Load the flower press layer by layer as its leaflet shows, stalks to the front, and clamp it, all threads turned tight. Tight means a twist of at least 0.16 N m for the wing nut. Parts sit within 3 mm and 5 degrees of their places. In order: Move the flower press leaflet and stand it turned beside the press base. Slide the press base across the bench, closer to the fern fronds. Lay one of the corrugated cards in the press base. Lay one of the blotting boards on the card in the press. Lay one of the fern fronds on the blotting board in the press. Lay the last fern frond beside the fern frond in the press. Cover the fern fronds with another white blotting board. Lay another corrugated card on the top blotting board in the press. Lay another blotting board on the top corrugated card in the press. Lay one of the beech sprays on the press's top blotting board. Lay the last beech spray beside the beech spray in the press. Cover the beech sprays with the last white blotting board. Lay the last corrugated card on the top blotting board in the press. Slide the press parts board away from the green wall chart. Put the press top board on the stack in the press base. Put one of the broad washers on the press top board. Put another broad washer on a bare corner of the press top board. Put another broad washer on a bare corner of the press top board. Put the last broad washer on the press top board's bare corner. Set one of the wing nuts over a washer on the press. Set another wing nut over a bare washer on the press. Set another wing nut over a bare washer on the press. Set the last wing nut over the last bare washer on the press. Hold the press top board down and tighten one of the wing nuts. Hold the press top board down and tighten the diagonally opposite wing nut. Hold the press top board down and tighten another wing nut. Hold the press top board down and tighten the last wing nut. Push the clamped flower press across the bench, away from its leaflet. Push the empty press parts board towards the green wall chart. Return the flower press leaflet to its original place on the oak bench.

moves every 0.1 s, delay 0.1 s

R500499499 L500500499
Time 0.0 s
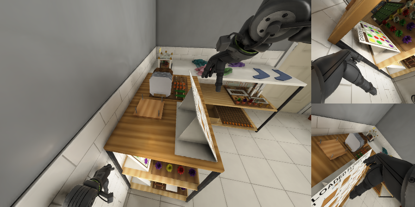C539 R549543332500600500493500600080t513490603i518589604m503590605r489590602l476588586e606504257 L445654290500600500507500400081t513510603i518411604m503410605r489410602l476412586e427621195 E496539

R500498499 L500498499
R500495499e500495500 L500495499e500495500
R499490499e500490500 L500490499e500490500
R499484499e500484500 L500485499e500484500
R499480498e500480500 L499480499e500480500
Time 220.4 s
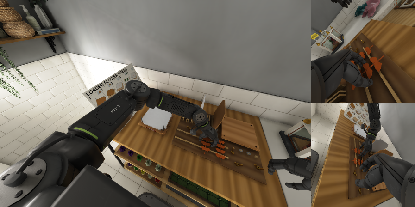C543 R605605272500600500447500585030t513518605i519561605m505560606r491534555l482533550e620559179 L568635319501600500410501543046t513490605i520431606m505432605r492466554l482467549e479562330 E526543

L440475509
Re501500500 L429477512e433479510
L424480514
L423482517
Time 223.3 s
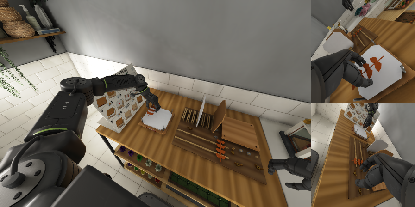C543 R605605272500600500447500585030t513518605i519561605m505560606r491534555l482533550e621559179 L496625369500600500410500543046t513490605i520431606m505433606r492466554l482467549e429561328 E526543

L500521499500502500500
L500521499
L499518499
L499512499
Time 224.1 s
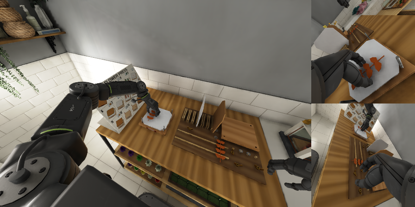C543 R605605272500600500447500585030t513518605i519561605m505560606r491534555l482533550e621559179 L496636369500600500411500545046t513490605i520431606m505433606r492466554l482467549e432565329 E526543

hold
L499498499t500499500m500501500
L499497499t501500500m500501500
L499493499t500501500i500499500m500499500
L501488498t500502500i500498500m500498500
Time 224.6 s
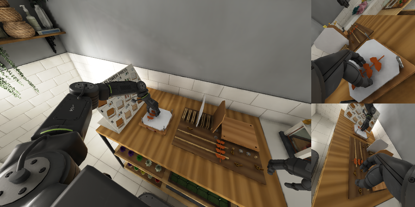C543 R605605272500600500447500585030t513518605i519561605m505560606r491534555l482533550e621559179 L496635369500600500411500545046t513491605i520431606m505432606r492466554l482467549e432565329 E526543

L507479494t500503500i500497500m500497500
L516471489t500503500i500496500m500496500
L530464479t500503500m500495500r500500501e502481502
L544461470l500500501e510477505
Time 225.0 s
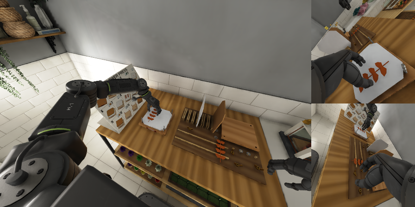C543 R605605272500600500447500585030t513518605i519561605m505560606r491534555l482533550e621559179 L500627366500600500411500545053t513494605i520427606m505429606r492466554l482467549e431561329 E526543

L554460464m500498500
L558460461
L560459459l501500500e528477506
L560460459e535476506
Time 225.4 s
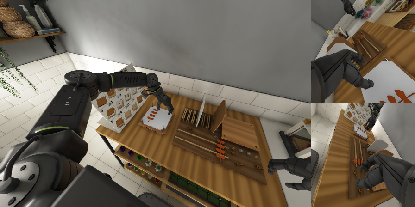C543 R605605272500600500447500585030t513518605i519561605m505560606r491534555l482533550e621558179 L519612354500600501411499545056t513495605i520426606m505426606r492466555l482467550e438552331 E526543

L560467459500499499500e540478505
L559479459e543483503
L559498459e547493502
L558517460499499500500e552502500
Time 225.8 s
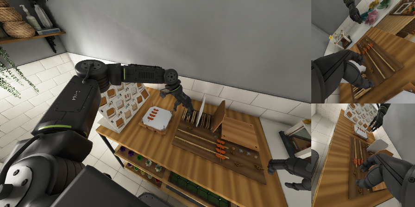C543 R605605272500600500447500585030t513518605i519561605m505560606r491534555l482533550e621559179 L541602340500600501410499544056t513495605i520426606m505426606r492466555l482467550e454545333 E526543

L557532461e557512498
L557541461e559520494
L557545461e560523489
L556546461e561527484
